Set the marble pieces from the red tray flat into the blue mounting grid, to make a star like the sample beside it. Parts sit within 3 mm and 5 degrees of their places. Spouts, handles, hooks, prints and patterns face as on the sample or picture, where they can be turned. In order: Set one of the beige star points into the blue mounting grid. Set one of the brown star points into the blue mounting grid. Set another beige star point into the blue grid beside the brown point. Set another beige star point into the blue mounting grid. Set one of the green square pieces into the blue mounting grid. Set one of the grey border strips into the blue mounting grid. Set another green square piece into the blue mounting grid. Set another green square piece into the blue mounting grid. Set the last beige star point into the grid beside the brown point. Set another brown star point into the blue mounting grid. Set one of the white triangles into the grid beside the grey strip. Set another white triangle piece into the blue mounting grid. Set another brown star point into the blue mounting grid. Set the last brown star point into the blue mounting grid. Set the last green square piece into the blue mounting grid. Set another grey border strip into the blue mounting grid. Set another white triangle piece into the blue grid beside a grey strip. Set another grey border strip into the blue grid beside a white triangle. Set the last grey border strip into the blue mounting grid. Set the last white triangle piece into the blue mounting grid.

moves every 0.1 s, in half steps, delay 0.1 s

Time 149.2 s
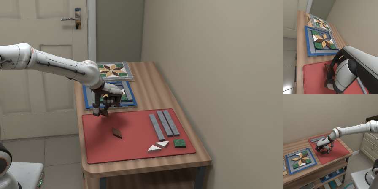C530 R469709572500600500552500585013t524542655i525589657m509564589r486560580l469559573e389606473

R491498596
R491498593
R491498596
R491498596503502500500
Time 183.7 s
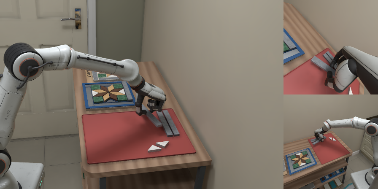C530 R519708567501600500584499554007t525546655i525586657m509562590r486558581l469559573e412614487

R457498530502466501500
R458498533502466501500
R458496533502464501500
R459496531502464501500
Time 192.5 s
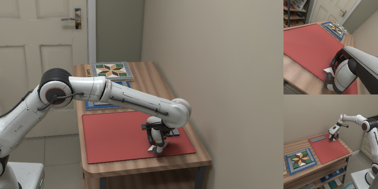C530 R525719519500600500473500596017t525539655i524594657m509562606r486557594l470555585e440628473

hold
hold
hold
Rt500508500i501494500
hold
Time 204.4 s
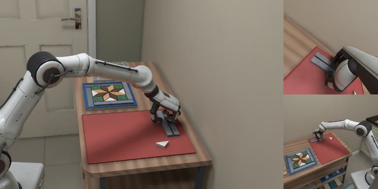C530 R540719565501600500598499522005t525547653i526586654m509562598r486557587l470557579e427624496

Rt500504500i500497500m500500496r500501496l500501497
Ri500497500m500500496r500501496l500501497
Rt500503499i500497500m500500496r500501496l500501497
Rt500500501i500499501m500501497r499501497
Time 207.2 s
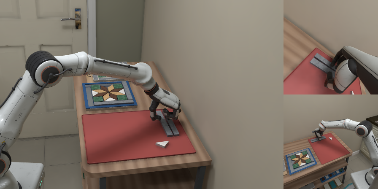C530 R539717566501600500598499521012t525543654i525590656m509562605r486557594l469556584e426624496

R497512497
R498508499
R498506499i500500501
hold
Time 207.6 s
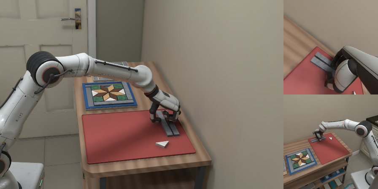C530 R540718565501600500597499522011t525543654i525589655m509562605r486557594l469556584e427624496

hold
R494504498i499502502
R493502496
R490502497i499502502
R487504494
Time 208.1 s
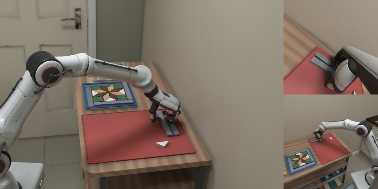C530 R539718565501600501597499522012t525543654i525590656m509562605r486557594l469556584e426624496

R484504494
R484504494
R481504495
R481506495i500500501
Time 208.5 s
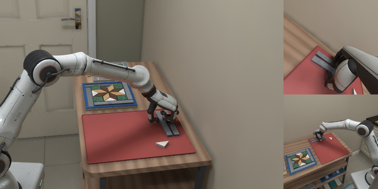C530 R536718565501600501597499522013t525543654i524591657m509562605r486557594l469556584e424622495

R484506494
R485506496i500499501
R488506495
hold
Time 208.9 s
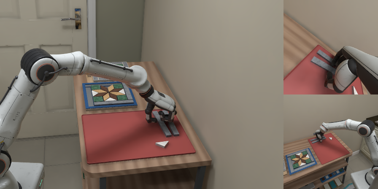C530 R534718564502600501597498522013t525543654i525591657m509562605r486557594l469556584e423621494

R497506497
R501506498i500498500
hold
hold
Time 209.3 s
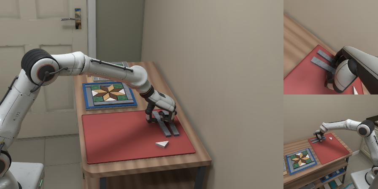C530 R535719564501600500597499522012t525543654i525591657m509562605r486557594l469556584e423621494

hold
hold
R498498499500498500500t500502501
R500498500500494500500t500505500
R501498498500494500500
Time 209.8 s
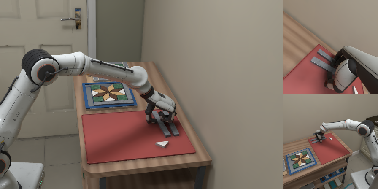C530 R535719564501600500597499524011t525544655i525590657m509562605r486557594l469556584e424621494

R500498497502494501500t500504500
R500498497503494500500
R498498499501496498500t500502500
R498498499t500502500
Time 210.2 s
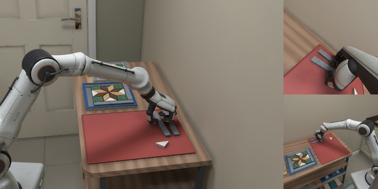C530 R535719564501600501596499528006t525548655i525589657m509562605r486557594l469556584e424621494

Rt500502500
Rt500499499i500498499
Rt500501498i501495498m500500498r500500498l501500498
Rt500504497i501493497m500500495r500500496l501501496
Rr500500496
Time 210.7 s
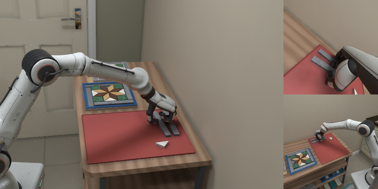C530 R535719564501600501596499528006t525548654i525588656m509562603r486557592l470556583e424621494

Rt501506498i501494498m500500495r500500496l501501496
Rm500500496r500500496l501501497
Rm500500496r500500496l501501497
Rm500500496r500501496l500501497
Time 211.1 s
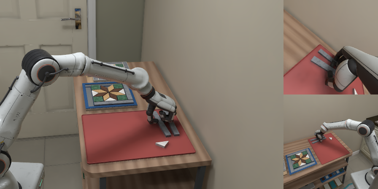C530 R535719564501600501596499528006t525548654i525588657m509562597r486557587l470557578e424621494

R498492499t501507497i501494497m500500496r500501496l500501497
R498486499m500500496r500501496l500501497
R494470501500500500500m500500496r499501496l500501497
R489458504
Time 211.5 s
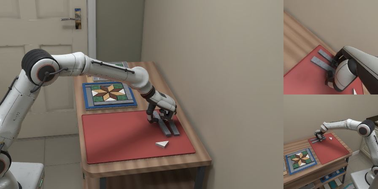C530 R535717564501600501596499528006t525548654i525588657m509562592r486558582l470559574e423621493

R478454511m500501497r499502498l500501498
R465462518
R445472530500502500500
R430482538m500501499r500502499
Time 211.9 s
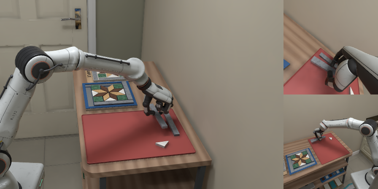C530 R527709569501600501596499527006t525548654i525588657m509563589r486559580l469560573e417617493

R419490545499502502500
R411496549499504502500
R406498552
R406496552500502500500
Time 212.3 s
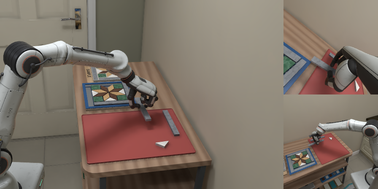C530 R508708580501600501597499525007t525548654i525588657m509564589r486561580l469560572e409614494

R407498550
R404498554500502503500
R407498550
R408498552500502503500
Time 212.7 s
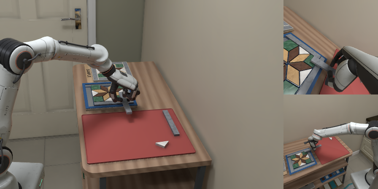C530 R490708590501600501597499523007t525548654i525588657m509564589r486561580l469560572e403613495

R408498552
R404498554499502502500
R407498550499504502500
R407498553
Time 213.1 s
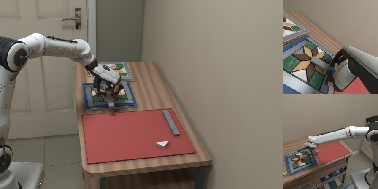C530 R467708604501600501598499521007t525548654i525588657m509564589r486561580l469560572e396613500

R418502547502502501500
R429506540
R446506528
R461508520499500502500
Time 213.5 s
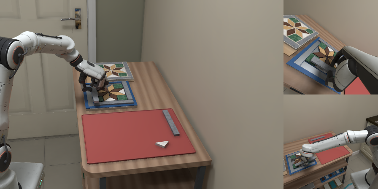C530 R451709613501600501598498520007t525548654i525588657m509564589r486561580l469560572e392615505

R476510514
R485508509
R493504502
R496500499502500501500
